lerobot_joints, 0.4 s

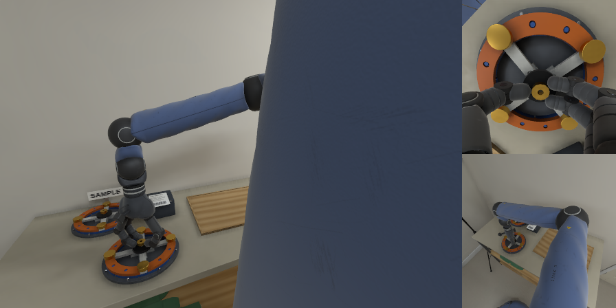R joints 87 4 -105 90 -75 -3 134, 697 171 40, 0 0 -100, 74 67 0, 22, tips 0 -24 158, 15 21 160, -15 20 159. Torso joints 819. Base. Camera 64 229 491, 82 -51 -26, -53 -85 -1
{"j1.pos": 87.5, "j2.pos": 3.7, "j3.pos": -104.5, "j4.pos": 89.6, "j5.pos": -75.4, "j6.pos": -2.7, "j7.pos": 134.0, "grip.pos": 14, "thumb_x.pos": 0.0, "thumb_y.pos": -23.7, "thumb_z.pos": 158.5, "index_x.pos": 15.2, "index_y.pos": 21.1, "index_z.pos": 159.8, "middle_x.pos": -15.2, "middle_y.pos": 20.5, "middle_z.pos": 159.3, "t1.pos": 819.4, "forward.pos": 0.0, "left.pos": 0.0, "turn_left.pos": 0.0}

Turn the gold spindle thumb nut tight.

{"j1.pos": 91.4, "j2.pos": 2.7, "j3.pos": -109.8, "j4.pos": 90.4, "j5.pos": -70.3, "j6.pos": 1.0, "j7.pos": 89.5, "grip.pos": 15, "thumb_x.pos": 0.0, "thumb_y.pos": -23.3, "thumb_z.pos": 158.5, "index_x.pos": 15.2, "index_y.pos": 21.6, "index_z.pos": 159.7, "middle_x.pos": -15.2, "middle_y.pos": 21.1, "middle_z.pos": 159.3, "t1.pos": 817.8, "forward.pos": 0.0, "left.pos": 0.0, "turn_left.pos": 0.0}
